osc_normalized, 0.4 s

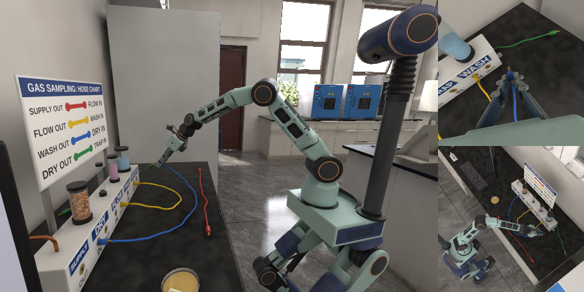R 639 -405 109, 55 -32 -77, -50 -87 0, 14. Base. Camera 619 618 456, -26 -93 -25, -96 26 2

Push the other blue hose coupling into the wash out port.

[0.226, 0.171, -0.153, -0.005, 0.000, 0.421, 1.00, 0.000, 0.000, 0.000]
